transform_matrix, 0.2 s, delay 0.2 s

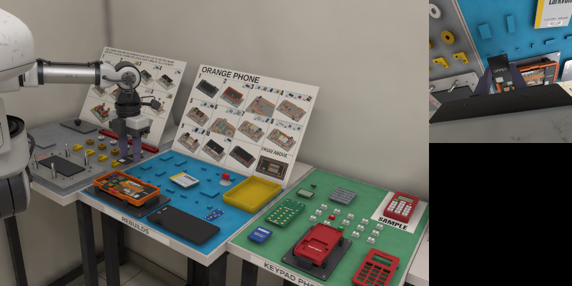R 678 145 74, -1 -1 -100, -1 -100 1, 39. Base. Camera -25 -634 550, 75 53 -39, 59 -81 3
matrix: 1.000 -0.007 -0.011 0.678 -0.007 -1.000 -0.010 0.145 -0.011 0.010 -1.000 0.074; gripper: 0.039
base: 0.000 0.000 0.000

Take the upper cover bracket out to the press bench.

matrix: 1.000 -0.006 -0.005 0.752 -0.006 -1.000 -0.006 0.160 -0.005 0.006 -1.000 0.051; gripper: 0.030
